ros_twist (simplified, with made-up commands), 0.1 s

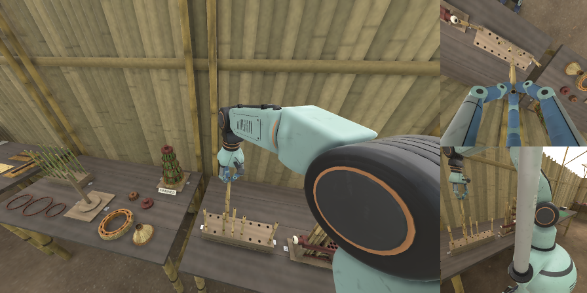R 469 270 429, 0 1 -100, 4 100 1, 6, tips 0 -12 146, 9 6 146, -8 5 146. Base. Head 11 34. Camera 57 227 854, 82 16 -56, 19 -98 0

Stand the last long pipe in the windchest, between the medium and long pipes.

twist: {linear: {x: -0.004, y: -0.242, z: 0.031}, angular: {x: 0.03, y: 0.03, z: -0.06}}
gripper: {position: 0.007}
thumb: {thumb_x: 0.000, thumb_y: 0.000, thumb_z: 0.000}
index: {index_x: 0.000, index_y: 0.000, index_z: 0.000}
middle: {middle_x: 0.000, middle_y: 0.000, middle_z: 0.000}
cmd_vel: {linear: {x: 0.000, y: 0.000}, angular: {z: 0.00}}
head: {pan: 0.00, tilt: 0.00}
